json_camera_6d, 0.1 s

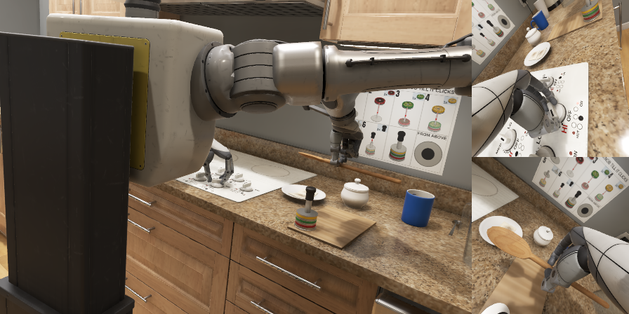R 286 23 1053, -10 96 25, 66 -12 74, 0, tips 18 39 122, 19 61 124, 7 49 68, -11 47 60. L -66 76 1301, -10 96 24, -99 -10 -2, 25, tips 15 -29 134, 27 -71 136, 5 -68 134, -12 -65 132. Base. Camera 424, 10 -96 -25
{"right": {"position": [0.286, 0.023, 1.053], "rotation": [-0.744, -0.234, 0.626, 0.662, -0.122, 0.740], "gripper": 0.000, "thumb": [0.018, 0.039, 0.122], "index": [0.019, 0.061, 0.124], "middle": [0.007, 0.049, 0.068], "ring": [-0.011, 0.047, 0.060]}, "left": {"position": [-0.066, 0.076, 1.301], "rotation": [-0.010, 0.243, -0.970, -0.995, -0.101, -0.015], "gripper": 0.025, "thumb": [0.015, -0.029, 0.134], "index": [0.027, -0.071, 0.136], "middle": [0.005, -0.068, 0.134], "ring": [-0.012, -0.065, 0.132]}, "base": [0.000, 0.000, 0.000]}

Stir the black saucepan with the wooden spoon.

{"right": {"position": [0.286, 0.023, 1.053], "rotation": [-0.744, -0.234, 0.626, 0.662, -0.123, 0.740], "gripper": 0.000, "thumb": [0.015, 0.045, 0.120], "index": [0.020, 0.055, 0.121], "middle": [0.007, 0.048, 0.068], "ring": [-0.011, 0.047, 0.060]}, "left": {"position": [-0.065, 0.076, 1.301], "rotation": [-0.010, 0.244, -0.970, -0.995, -0.102, -0.015], "gripper": 0.026, "thumb": [0.015, -0.028, 0.134], "index": [0.026, -0.072, 0.135], "middle": [0.005, -0.069, 0.133], "ring": [-0.012, -0.066, 0.132]}, "base": [0.000, 0.000, 0.000]}
